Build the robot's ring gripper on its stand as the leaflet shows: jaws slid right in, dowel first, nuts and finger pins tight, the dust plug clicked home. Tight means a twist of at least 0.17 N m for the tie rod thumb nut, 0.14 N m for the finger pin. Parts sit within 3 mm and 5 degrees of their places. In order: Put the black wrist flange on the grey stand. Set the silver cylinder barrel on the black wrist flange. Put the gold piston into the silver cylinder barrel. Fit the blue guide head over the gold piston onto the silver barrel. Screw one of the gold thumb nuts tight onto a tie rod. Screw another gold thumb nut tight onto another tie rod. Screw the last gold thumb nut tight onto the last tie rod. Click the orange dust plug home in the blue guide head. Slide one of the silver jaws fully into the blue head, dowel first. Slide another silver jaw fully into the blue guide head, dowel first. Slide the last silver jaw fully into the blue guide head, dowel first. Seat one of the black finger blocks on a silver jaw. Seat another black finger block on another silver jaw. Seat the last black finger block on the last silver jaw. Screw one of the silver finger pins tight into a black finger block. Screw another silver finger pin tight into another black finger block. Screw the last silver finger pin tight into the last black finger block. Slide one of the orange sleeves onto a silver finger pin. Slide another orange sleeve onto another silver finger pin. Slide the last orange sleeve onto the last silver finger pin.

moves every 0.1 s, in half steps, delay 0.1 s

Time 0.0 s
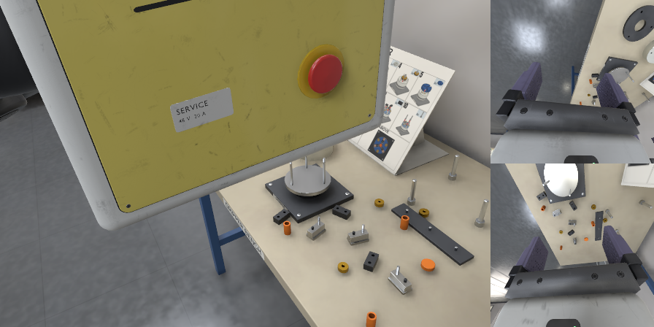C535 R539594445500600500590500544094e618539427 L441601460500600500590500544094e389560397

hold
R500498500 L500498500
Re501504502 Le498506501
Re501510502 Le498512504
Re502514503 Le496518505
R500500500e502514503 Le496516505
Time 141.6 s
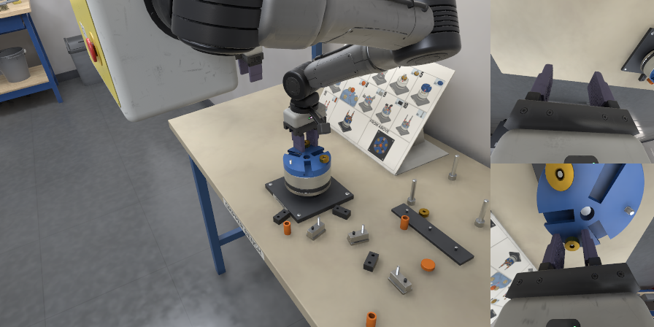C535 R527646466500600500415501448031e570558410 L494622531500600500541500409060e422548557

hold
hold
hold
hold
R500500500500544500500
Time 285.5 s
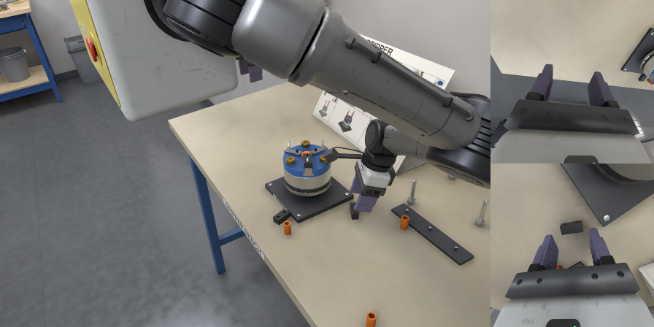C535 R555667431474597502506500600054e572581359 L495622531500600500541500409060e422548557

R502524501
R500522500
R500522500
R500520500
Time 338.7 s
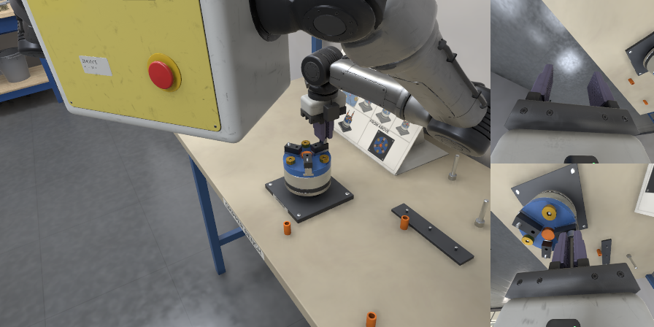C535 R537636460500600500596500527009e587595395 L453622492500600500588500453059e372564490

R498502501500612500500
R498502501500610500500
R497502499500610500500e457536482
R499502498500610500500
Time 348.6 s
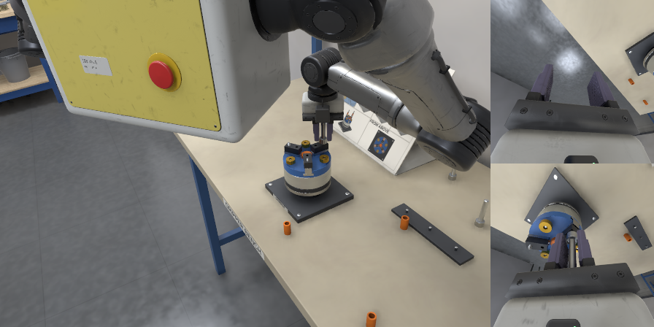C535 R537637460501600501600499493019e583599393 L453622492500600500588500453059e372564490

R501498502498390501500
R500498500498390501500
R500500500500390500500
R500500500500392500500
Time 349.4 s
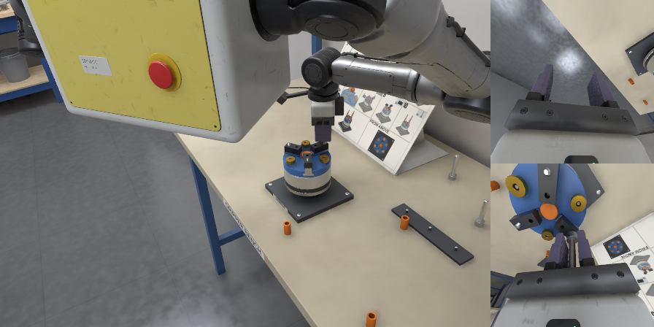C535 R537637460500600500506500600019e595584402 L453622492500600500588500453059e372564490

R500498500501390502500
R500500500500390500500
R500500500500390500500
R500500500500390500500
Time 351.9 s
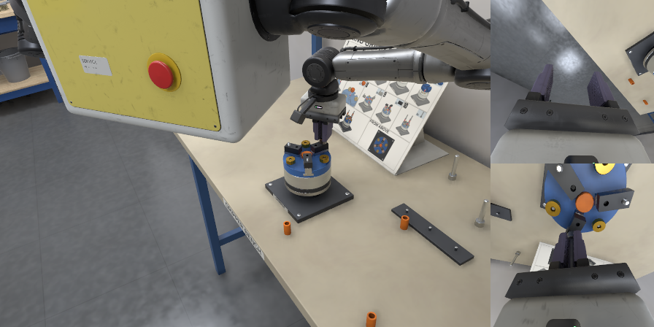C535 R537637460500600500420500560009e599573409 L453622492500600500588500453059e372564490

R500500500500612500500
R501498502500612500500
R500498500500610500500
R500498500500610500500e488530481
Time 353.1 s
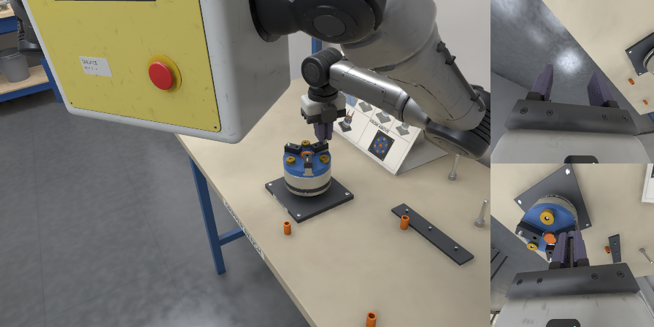C535 R537637460500600500599500511009e587595395 L453622492500600500588500453059e372564490

R500498500500612500500
R500498500500612500500
R500500500500610500500e457534482
R500500500500610500500
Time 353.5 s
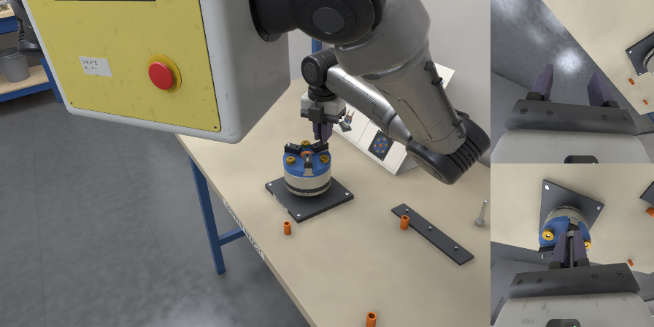C535 R537637460500600500577500436010e579603391 L453622492500600500588500453059e372564490

R500500500500612500500
R500500500500612500500
R500500500500604500500
R500500500500566500500
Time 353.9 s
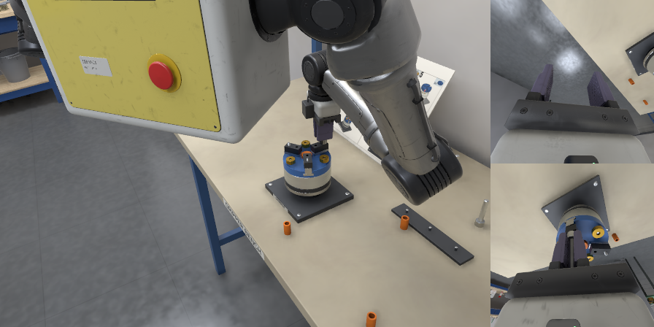C535 R538637460500600500509500400009e568610387 L453622492500600500588500453059e372564490

hold
R500500500499504498500
hold
hold
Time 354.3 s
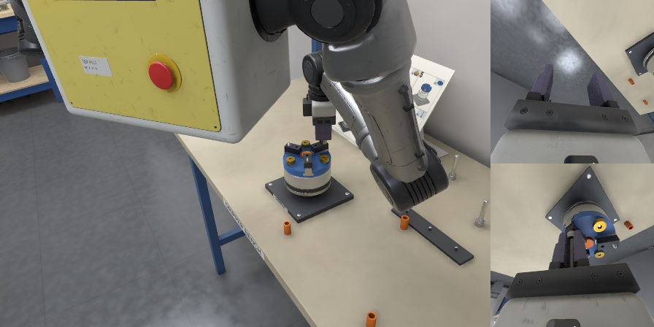C535 R537637460500600500489500401009e562613386 L453622492500600500588500453059e372564490

R500500500500500500510
hold
hold
hold
hold
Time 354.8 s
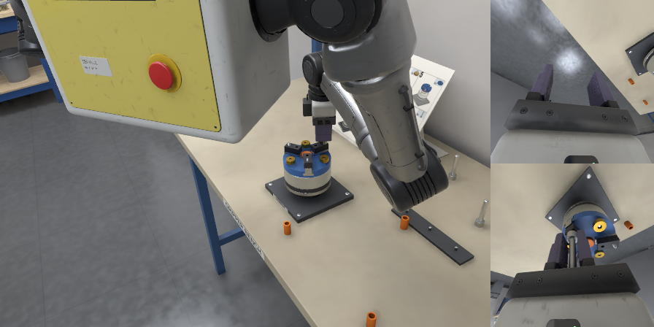C535 R537637460500600500489500401019e562613386 L453622492500600500588500453059e372564490

hold
R500500500500466500500e527486504
R500500500500432500500
R503498501500416500500
R500500500500414500500
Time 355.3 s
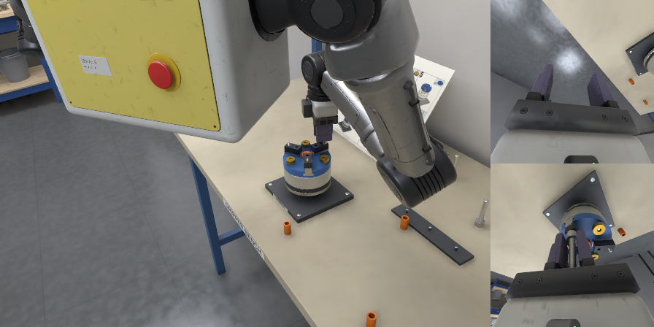C535 R537637460500600500512500401019e567611387 L453622492500600500588500453059e372564490

R499500498500414500500
R502500499500420500500
R500500500501450502500
R500500500501480502500
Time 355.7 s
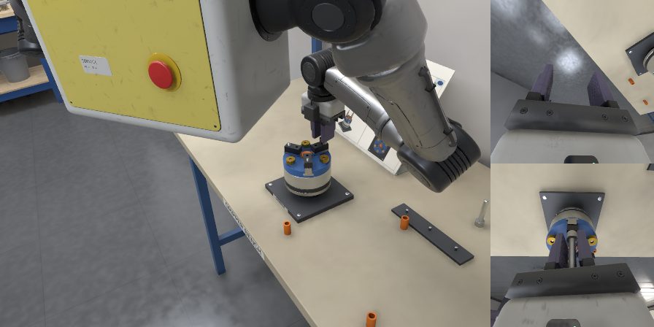C535 R537637460501600500567499425019e576605389 L453622492500600500588500453059e372564490

hold
hold
R500500500500502500481
hold
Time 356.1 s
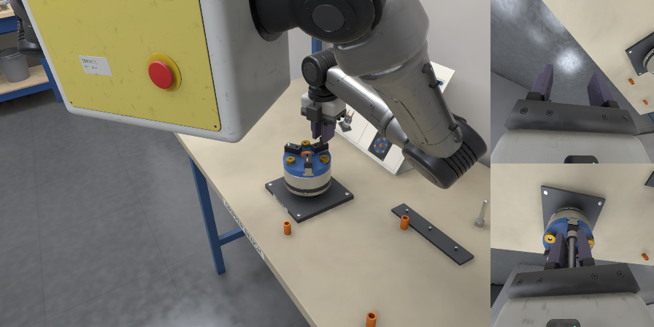C535 R538637460500600501573500432019e577604389 L453622492500600500588500453059e372564490

hold
hold
hold
hold
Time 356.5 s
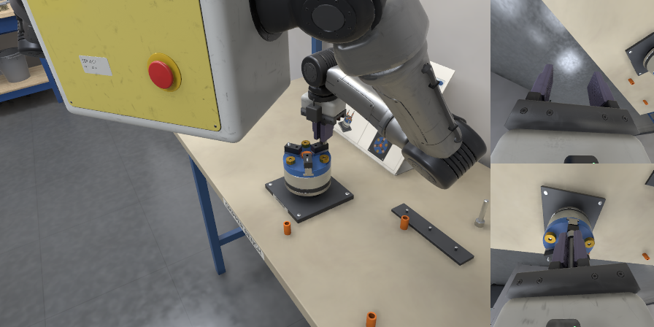C535 R537637460500600501573500431009e577604389 L453622492500600500588500453059e372564490

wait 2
R500506500
R499512498497500499500
R500518496
R499524494
R500530491
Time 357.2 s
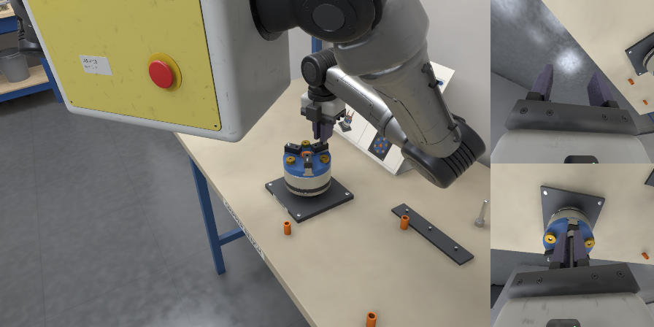C535 R537637460500600500573500431009e577604390 L453622492500600500588500453059e372564490

R500532491497502499500
R499530489496514500500e495508491
R499530489496530500500e488512490
R499530489497540499500
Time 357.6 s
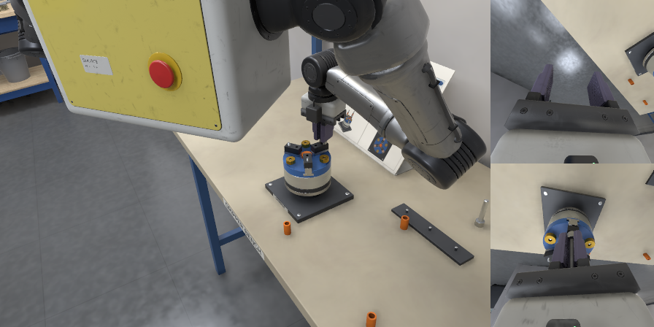C535 R537637460500600500571500429009e577605389 L453622492500600500588500453059e372564490

R498530492497544499500
R500530491497542499500
R500530491497542499500
R500530491497542499500
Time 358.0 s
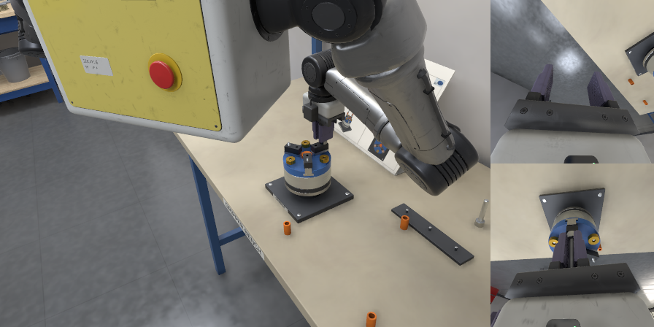C535 R537637460500600500549500413009e573607388 L453622492500600500588500453059e372564490

R500530491497544499500
R500530491497544499500
R500530491497542499500
R500530491497542499500
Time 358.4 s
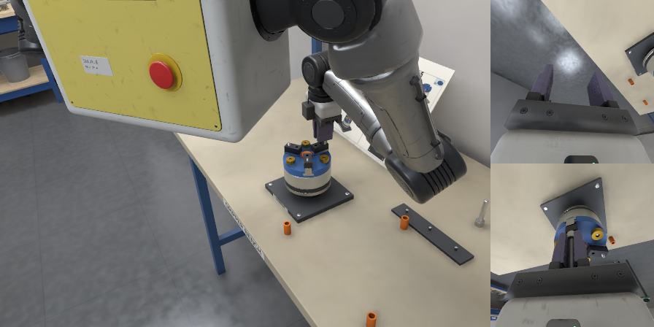C535 R537637460500600500523500403010e568610386 L453622492500600500588500453059e372564490

R500530491497540499500
R500530491497528499500
hold
hold
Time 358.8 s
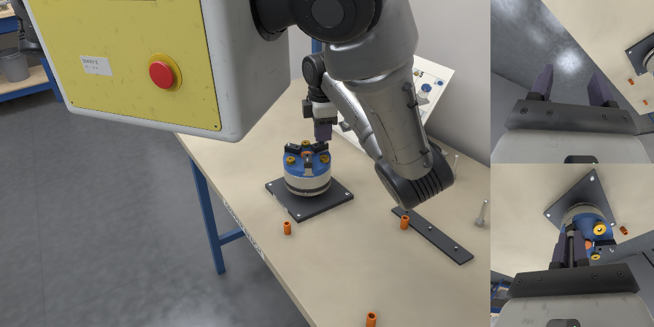C535 R537637460500600500500500400009e564612385 L453622492500600500588500453059e372564490

hold
R502516495e505498497
R502502499499502498510
R502498499
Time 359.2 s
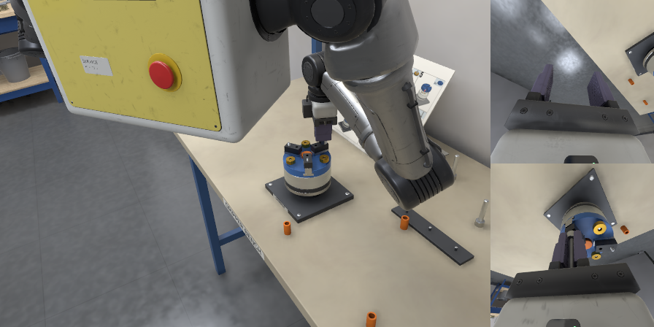C535 R537637460500600500499500400009e564612386 L453622492500600500588500453059e372564490

R502496499500502500500
hold
R500498500
hold
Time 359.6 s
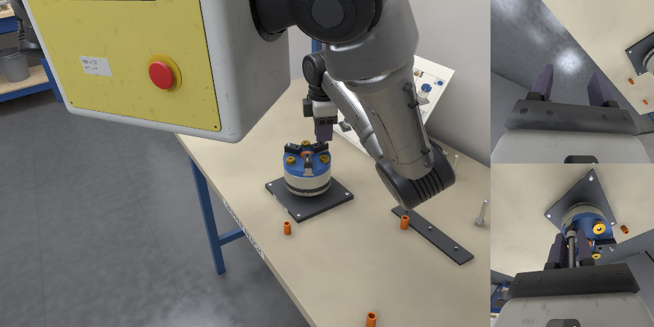C535 R538636460500600500498500400019e565612386 L453622492500600500588500453059e372564490

hold
hold
hold
R500480500e516490510
R500458500e533480521
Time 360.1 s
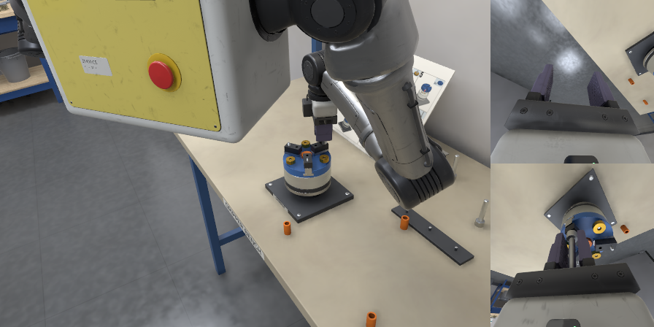C535 R537636460500600500498500400019e565612386 L453622492500600500588500453059e372564490

R504432500e555464533
R510420497e562454538
R520428490e565454525
R529448483498494501510e564456506
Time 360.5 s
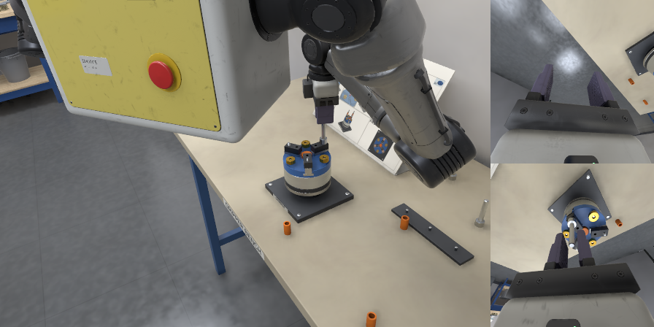C535 R538622460500600500498500400019e574605392 L453622492500600500588500453059e372564490

R543474474498482501500e576448486
R554496470500468500500e588436471
R570516462500462500500e599420452
R582526454500462500500e592420435
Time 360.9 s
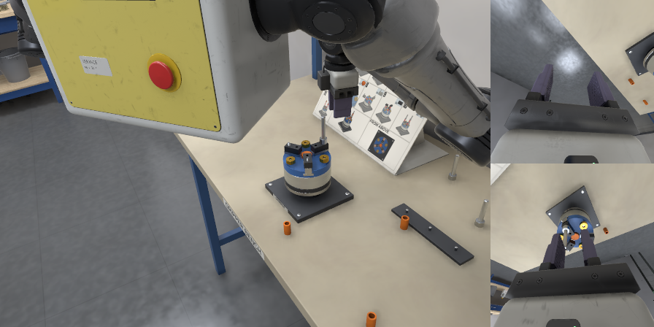C535 R548618454501600500514500401029e590595390 L453622492500600500588500453059e372564490

R589532450498462501500e572434421
R589536450498462501500e550450418
R587536451500462500500e541452418
R589534450500460500500e531458419
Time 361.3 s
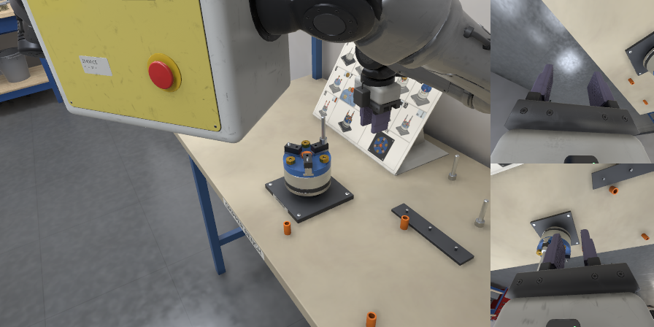C535 R566625444500600500540500408029e605581375 L453622492500600500588500453059e372564490

R588534448500460500500e523460423
R589534450500462500500
R589534450500462500500
R589532450500460500500
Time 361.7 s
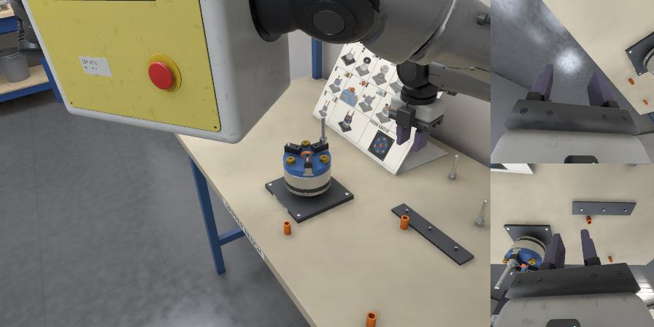C535 R585632434500600500564500423029e611572359 L453622492500600500588500453059e372564490

R587534451500460500500
R587534451500460500500
R587534451500462500500
R582530454500464500500
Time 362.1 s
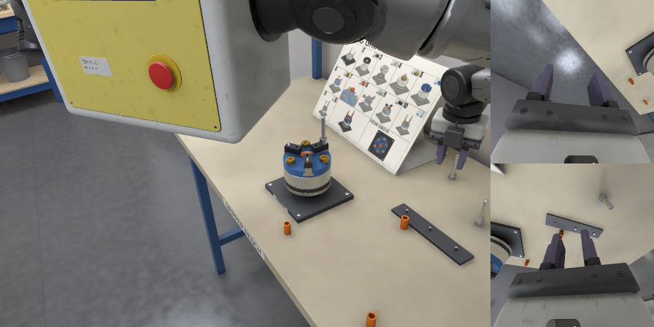C535 R603639423500600500583500445029e614563349 L453622492500600500588500453059e372564490

R569528460500466500500
R556526469502470499500
R542532476502480499500
R529538483499490498500
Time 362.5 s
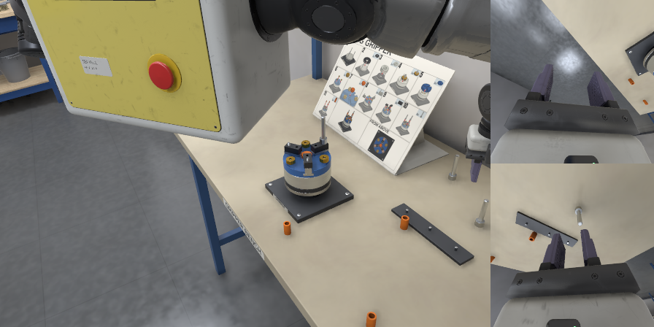C535 R617645415500600501594500465029e614558344 L453622492500600500588500453059e372564490

R513540491
R504534498
R500520500
hold
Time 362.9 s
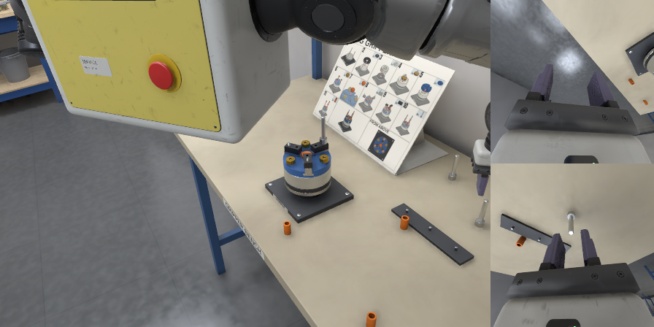C535 R619652414500600500594500467029e613561345 L453622492500600500588500453059e372564490

hold
hold
R497518499
R495536498501498502500
R495550498
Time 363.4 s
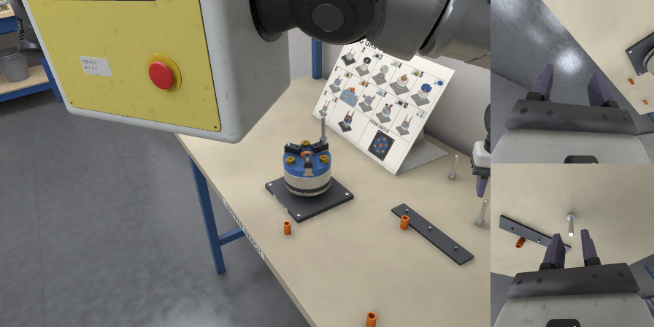C535 R619654414501600500594499467029e613562346 L453622492500600500588500453059e372564490

R497552499
R500552500
R500550500
R500544500
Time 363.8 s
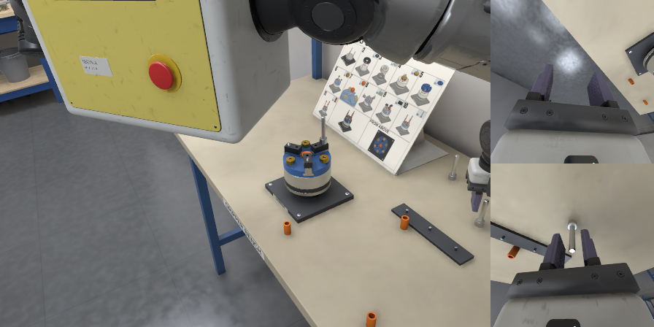C535 R619664414500600500595501468029e611569348 L453622492500600500588500453059e372564490

R500536500
R500522500
hold
hold
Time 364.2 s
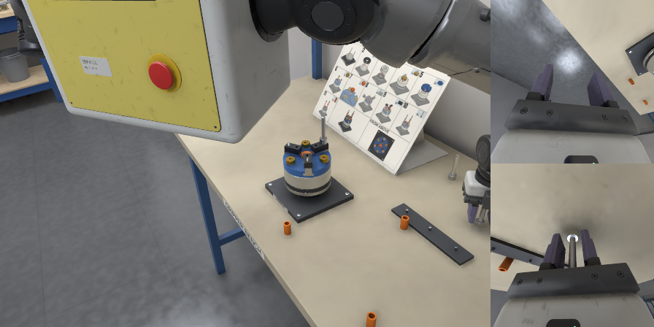C535 R619672414500600500595500468029e608574351 L453622492500600500588500453059e372564490

R500498500500500500470
hold
hold
hold
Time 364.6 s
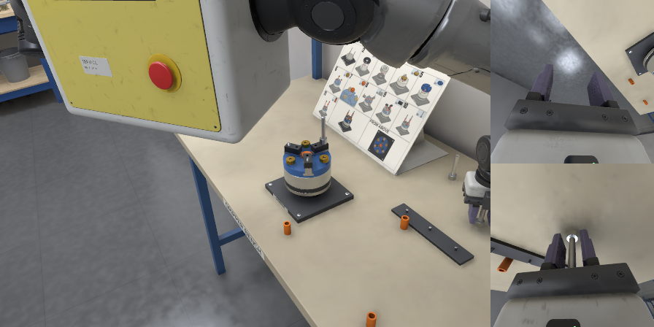C535 R619672413500600500595500468022e608574351 L453622492500600500588500453059e372564490

hold
hold
hold
hold
R500482500e508484498
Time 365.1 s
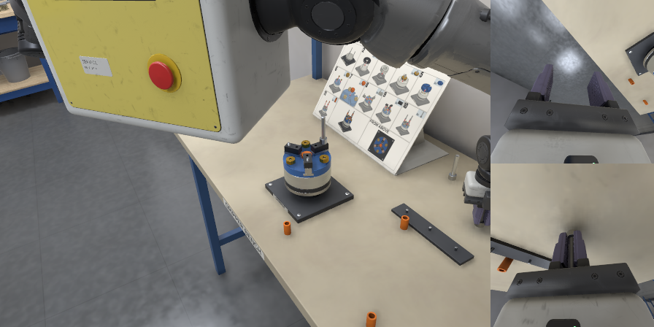C535 R619672413500600500595500468009e608574351 L453622492500600500588500453059e372564490

R496464502500498500500
R483458506500484500500
R462464513500466500500
R438468518500446500500
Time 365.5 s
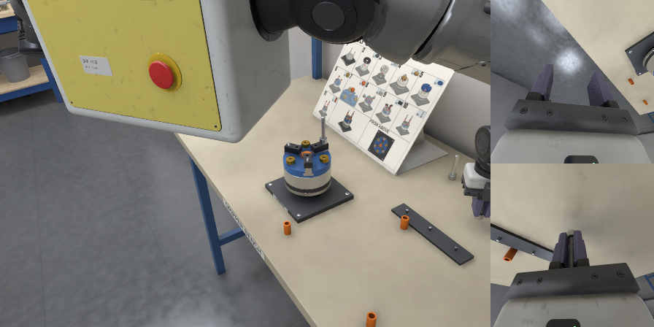C535 R616665414500600500597500475009e610570350 L453622492500600500588500453059e372564490

R424466523500432500500
R414466526500424500500
R414466529500422500500
R413468527498422501500
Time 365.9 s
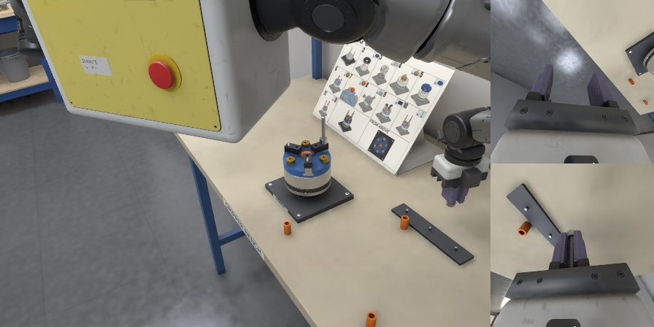C535 R600658419500600500597500524009e611568350 L453622492500600500588500453059e372564490

R414466529498422501500
R414466526498424501500
R413466527501424502500
R413466527501424502500e498512544
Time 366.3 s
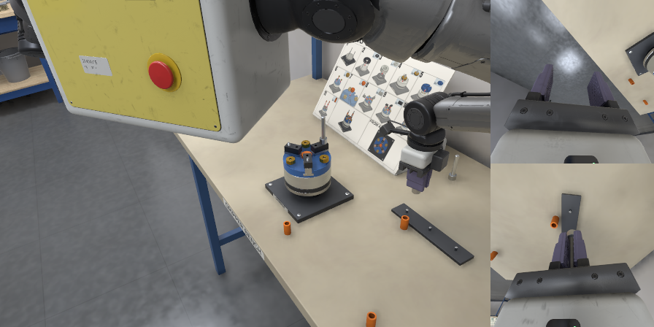C535 R582651425500600500569500572009e611570355 L453622492500600500588500453059e372564490

R413466527500422500500e497514551
R415464528500422500500e493516557
R414466526498424501500
R415466528498424501500
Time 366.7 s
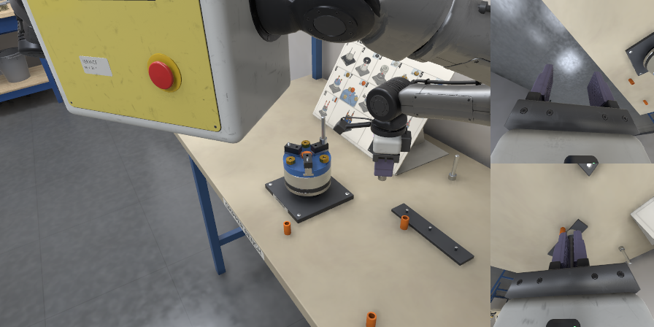C535 R564644430500600500520500598009e610573365 L453622492500600500588500453059e372564490

R414466529500424500500
R414466529500422500500
R413466527500424500500
R413466527500424500500
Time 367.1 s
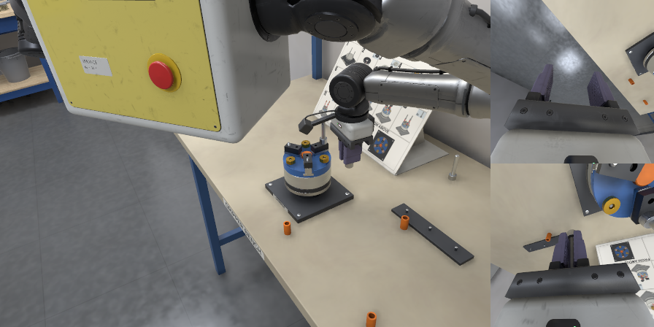C535 R546637436500600500465500594009e607577380 L453622492500600500588500453059e372564490

R417466527500424500500
R424470523498428501500
R438478518498438501500
R459496512500462500500
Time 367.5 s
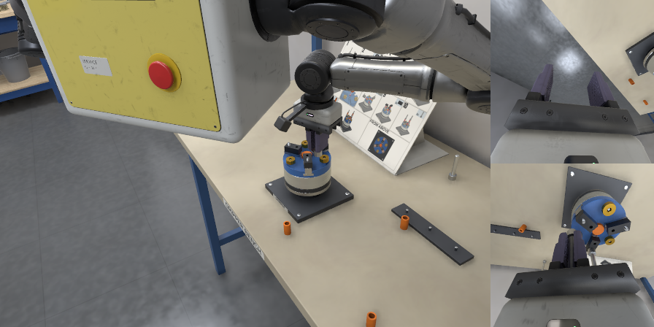C535 R530630441501600499422501563009e601579398 L453622492500600500588500453059e372564490

R479512506
R492512502
hold
hold
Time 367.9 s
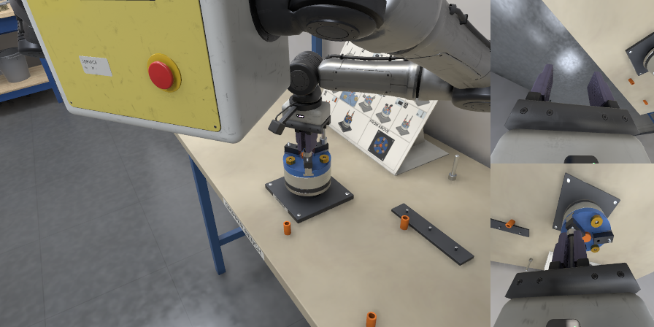C535 R525631442501600500416501554009e597580404 L453622492500600500588500453059e372564490

hold
R500502500
R502506499499500503500
R503508501
R503510501
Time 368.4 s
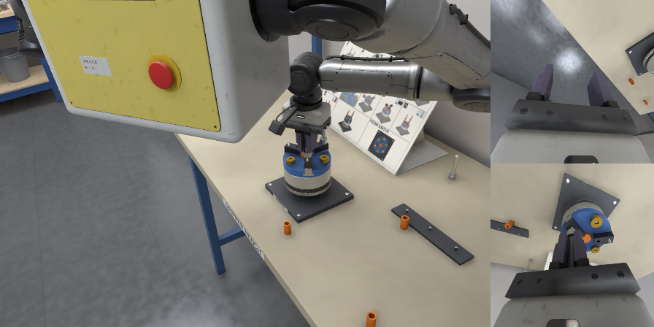C535 R526632442500600499416500554009e597580403 L453622492500600500588500453059e372564490

R500510500
R499512498
R500510500
R500506500
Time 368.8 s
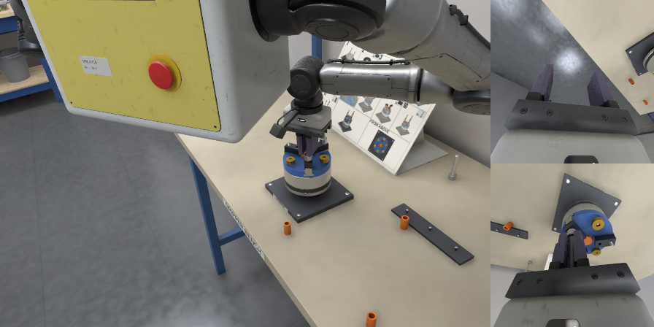C535 R526634442500600499416500554009e597581403 L453622492500600500588500453059e372564490

hold
hold
R500504500500544500500
R500504500500588500500
R500504500499608498500
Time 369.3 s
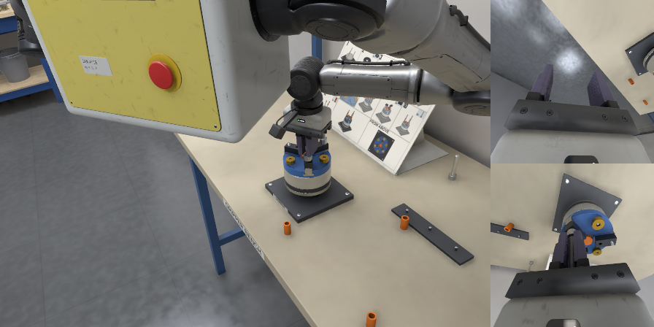C535 R526635442500600500422500563009e596582402 L453622492500600500588500453059e372564490

R500504500500610500500
R500504500500612500500
R500504500500612500500
R501504502499610498500
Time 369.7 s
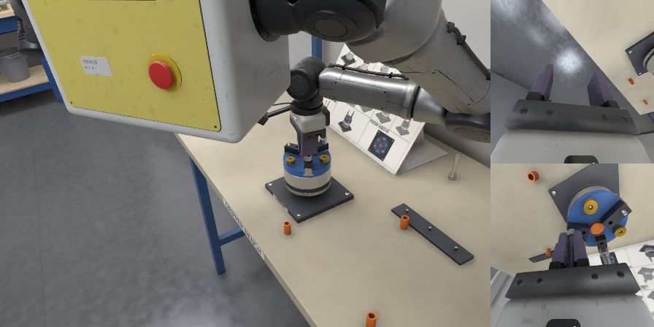C535 R526635442500600500488500599009e593590395 L453622492500600500588500453059e372564490

R501504502499612498500
R501504502500612500500
R500506500500612500500
R500506500499612498500
